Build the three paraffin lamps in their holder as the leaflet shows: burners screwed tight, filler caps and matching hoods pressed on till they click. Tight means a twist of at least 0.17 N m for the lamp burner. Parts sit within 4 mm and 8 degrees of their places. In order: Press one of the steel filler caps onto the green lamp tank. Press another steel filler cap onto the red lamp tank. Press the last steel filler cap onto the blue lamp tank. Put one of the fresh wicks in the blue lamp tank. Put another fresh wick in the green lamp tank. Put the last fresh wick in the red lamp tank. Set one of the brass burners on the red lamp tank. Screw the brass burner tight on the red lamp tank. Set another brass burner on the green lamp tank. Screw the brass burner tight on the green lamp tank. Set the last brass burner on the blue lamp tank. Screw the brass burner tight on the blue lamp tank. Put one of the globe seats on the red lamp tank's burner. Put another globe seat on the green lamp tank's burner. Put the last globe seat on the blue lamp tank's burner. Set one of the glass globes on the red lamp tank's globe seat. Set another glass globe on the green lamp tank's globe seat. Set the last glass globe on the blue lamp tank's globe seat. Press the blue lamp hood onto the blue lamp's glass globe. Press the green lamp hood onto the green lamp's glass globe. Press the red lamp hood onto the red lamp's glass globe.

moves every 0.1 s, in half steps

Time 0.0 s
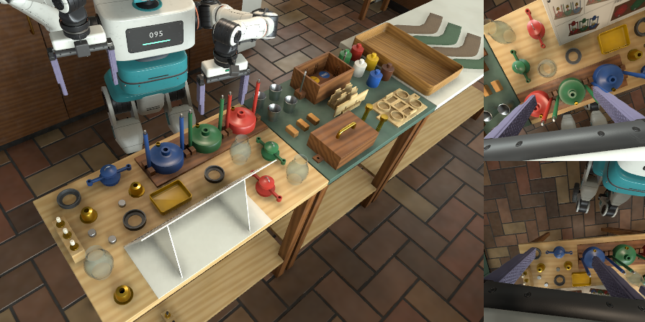C549 R408689473500600500590500543128e346638512 L502712487500600500410500457128e534672548

hold
R500496500 L500496500
R500486500e500484500 L500484500e500484500
R500470500e500468500 L500470500e500470500
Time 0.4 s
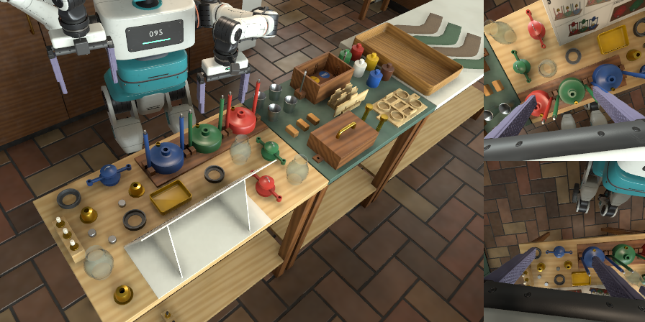C549 R408686473500600500590500544128e346637512 L502709487500600500410500456128e534671548

R500458500e500460500 L500458500e500460500
R500450500e503458501 L500450500e497454499
R500450500e503458501 L500450500e497454499
R500458500e500460500 L498458501e500458500
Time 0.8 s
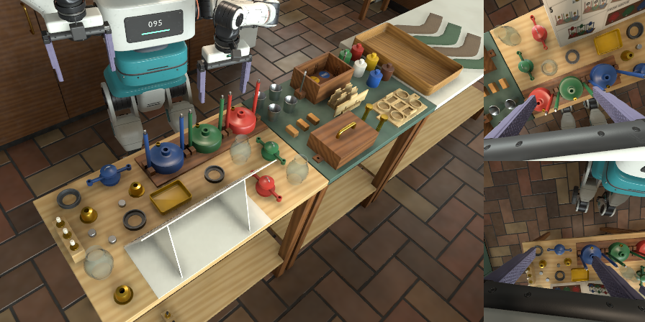C549 R408676473500600500590500544128e346627513 L502698487500600500410500456128e534661548

R500462500e500460500 L500462500e500460500
R500464500e500460500 L500464500e502462499
R500460500e500460500 L500462500e500460500
R500460500e500460500 L500460500e500460500
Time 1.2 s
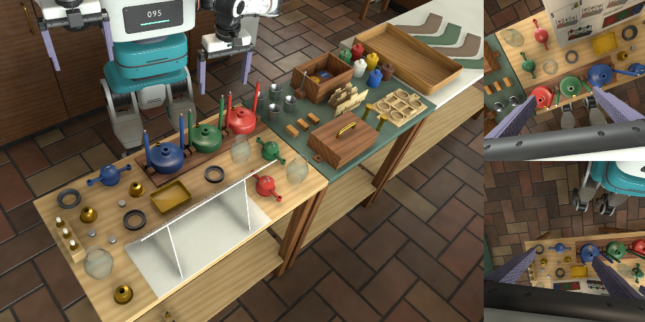C549 R408667473500600500590500543128e346618513 L502690487500600500410500456128e534652548

R500460500e500460500 L500460500e500460500
R500460500e500460500 L500460500e500460500
R500466500e497462499 L500466500e503464501
R500480500e495468497 L500478500e504472501
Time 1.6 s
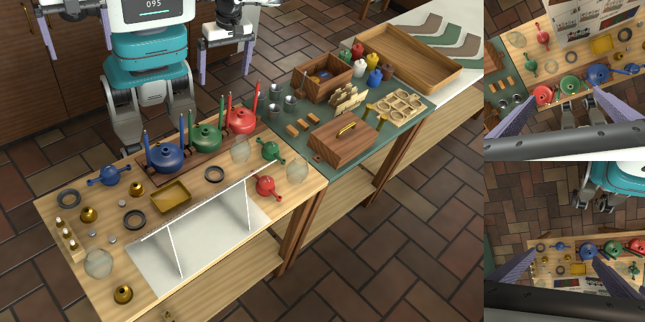C549 R408659473500600500590500544128e346610513 L502682487500600500410500457128e534643548

hold
hold
hold
hold
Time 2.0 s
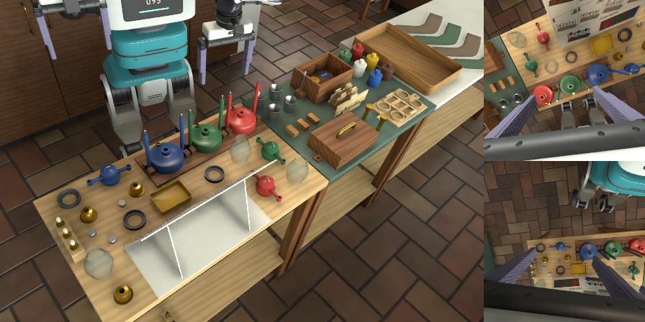C549 R408659473500600500590500543128e346608512 L502681487500600500410500456128e534642548

hold
R500498500
R496498499500502500500
R486498496499504498500
R474496492497508499500
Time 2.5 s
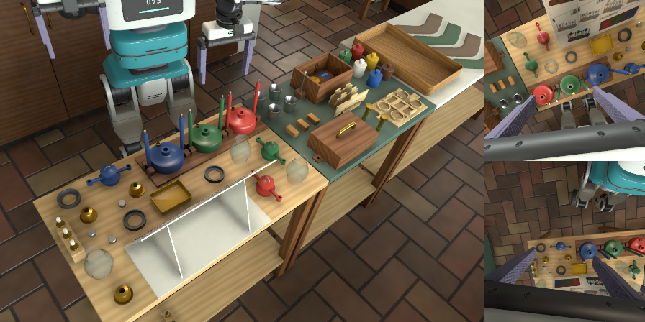C549 R406658472501600500591500542128e345608513 L502681487500600500410500456128e534642548

R463494489497514497500
R451496486496518495500
R439498486496520495500e456518521
R431500487498522494500e454520526
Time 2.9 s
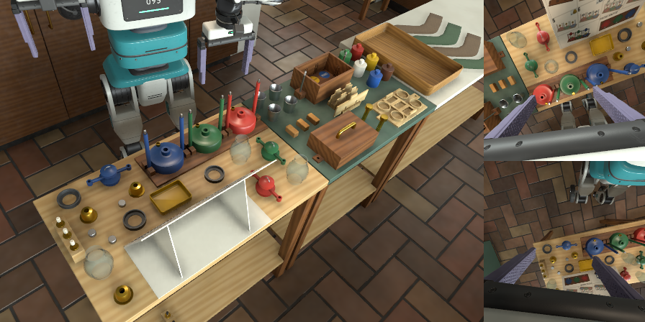C549 R396658469504600497595497530128e336612516 L502681487500600500410500456128e534642548

R427504488498526492500
R423512489499528492500
R422522492501528491500e440548522
R423530496503526489500e442556521
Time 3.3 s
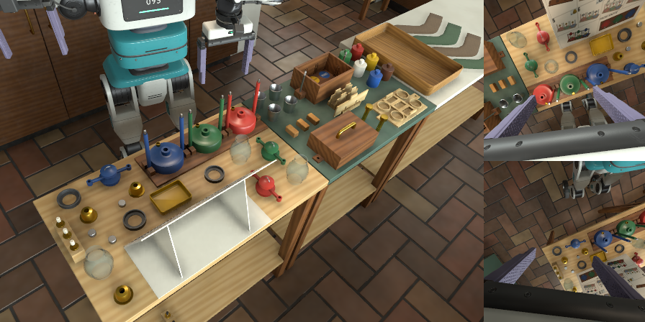C549 R379660467511599495599490510128e323621521 L502681487500600500410500457128e534642548

R430540498505526488500e442568517
R441550498506524487500e448578509
R456560500508520487500e456582502
R473568500510518486500
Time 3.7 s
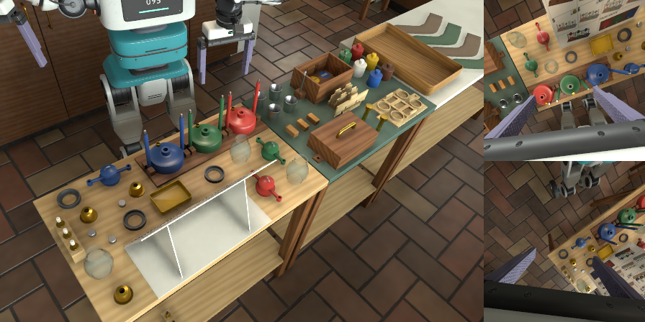C549 R366671467521598497597479491128e311639523 L502681487500600500410500457128e534642548

R491572499511514488500
R510572499511508488500
R530568496510502491500e501588464
R545562496508496493500e514572458
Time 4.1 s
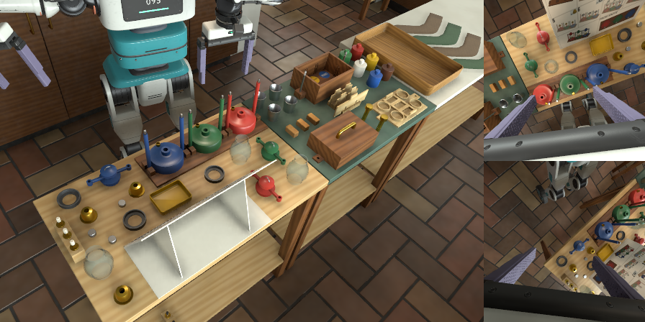C549 R368687466531595503594470483128e308660516 L502681487500600500410500456128e534642548

R553554495506490494500e522564453 Le500500500
R556544492504484494500e528554451
R560534491501480497500e534538449
R560530491500478500500e536520450
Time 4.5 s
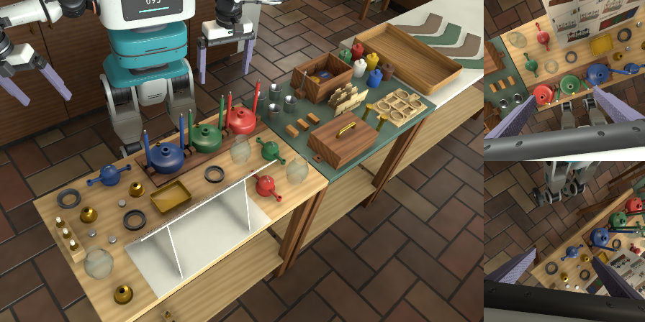C549 R380697465533594510594468492128e315672506 L502681487500600500410500456128e534642548

R560524491499476503500e539514452
R561518493497476503500e541508453
R557514494496476506500e539496458
R553510493492476509500e539486460
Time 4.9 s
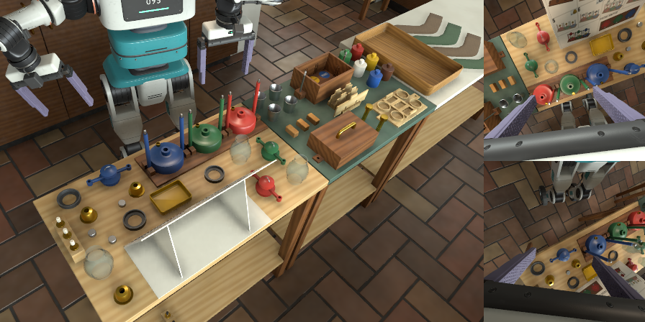C549 R394702463527595514595471511128e324674495 L502681487500600500410500456128e534642548

R548506493490478509500e537482465
R542502493491480511500e538476467
R535500493491482511500e535474472
R529498493491482511500e530474476
